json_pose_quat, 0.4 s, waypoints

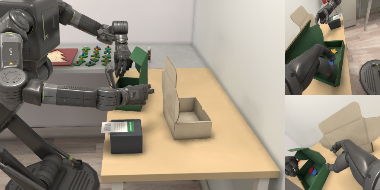R 516 -247 947, -9 93 -36, 99 13 9, 49, tips 15 15 124, 24 78 125, 6 79 125, -10 40 66, -22 39 60. L 387 6 919, -19 -9 -98, -53 85 2, 15, tips 15 -32 124, 24 -62 125, 6 -62 125, -10 -40 66, -21 -39 59. Base. Camera 669 -1444 1455, -10 91 -40, 99 11 1
{"right": {"position": [0.516, -0.247, 0.947], "rotation": [0.399, -0.523, -0.636, -0.402], "gripper": 0.049, "thumb": [0.015, 0.015, 0.124], "index": [0.024, 0.078, 0.125], "middle": [0.006, 0.079, 0.125], "ring": [-0.010, 0.040, 0.066], "little": [-0.022, 0.039, 0.060]}, "left": {"position": [0.387, 0.006, 0.919], "rotation": [0.103, 0.274, -0.956, 0.019], "gripper": 0.015, "thumb": [0.015, -0.032, 0.124], "index": [0.024, -0.062, 0.125], "middle": [0.006, -0.062, 0.125], "ring": [-0.010, -0.040, 0.066], "little": [-0.021, -0.039, 0.059]}, "base": [0.000, 0.000, 0.000]}

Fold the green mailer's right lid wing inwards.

{"right": {"position": [0.556, -0.226, 0.946], "rotation": [0.465, -0.528, -0.525, -0.480], "index": [0.023, 0.078, 0.125], "middle": [0.006, 0.079, 0.126], "little": [-0.021, 0.039, 0.059]}, "left": {"position": [0.410, -0.023, 0.855], "rotation": [0.025, 0.206, -0.975, -0.077], "index": [0.023, -0.062, 0.125], "little": [-0.021, -0.039, 0.060]}}
